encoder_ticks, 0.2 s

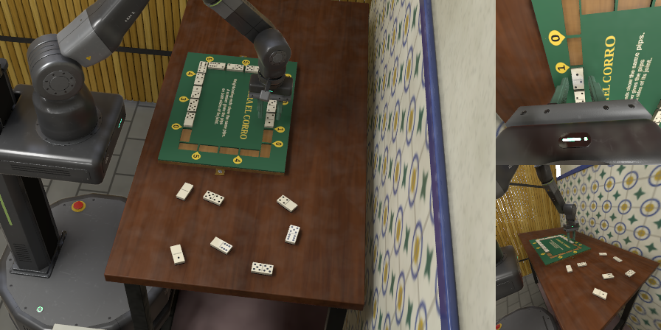R joints -27 56 84 0 39 116, 555 177 48, 0 0 -100, -100 -1 0, 38. Torso joints 480. Base. Camera 658 -1175 1373, -8 66 -75, 99 13 1
1744,2685,3008,2047,2497,3371,38,480,0,0,2048

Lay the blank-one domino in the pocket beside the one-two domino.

1768,2641,3045,2047,2506,3330,38,480,0,0,2048
